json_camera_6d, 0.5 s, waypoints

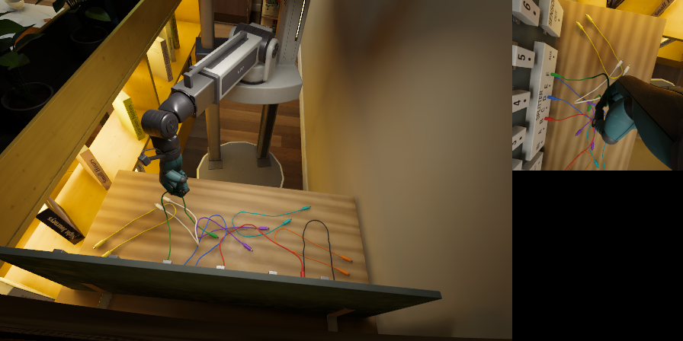R -211 80 755, 55 80 22, -65 25 72, 0, tips 16 44 103, 20 51 103, 7 32 70, -8 29 64, -18 31 57. Base. Camera 899, 9 -58 -81
{"arm": {"position": [-0.211, 0.080, 0.755], "rotation": [-0.522, 0.538, -0.662, -0.649, 0.252, 0.718], "gripper": 0.000, "thumb": [0.016, 0.044, 0.103], "index": [0.020, 0.051, 0.103], "middle": [0.007, 0.032, 0.070], "ring": [-0.008, 0.029, 0.064], "little": [-0.018, 0.031, 0.057]}, "base": [0.000, 0.000, 0.000]}

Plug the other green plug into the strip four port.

{"arm": {"position": [-0.232, 0.077, 0.830], "rotation": [-0.674, 0.418, -0.610, -0.661, 0.029, 0.750], "gripper": 0.001, "thumb": [0.020, 0.061, 0.089], "index": [0.025, 0.033, 0.085], "middle": [0.007, 0.032, 0.071], "ring": [-0.008, 0.029, 0.062], "little": [-0.016, 0.031, 0.057]}, "base": [0.000, 0.000, 0.000]}
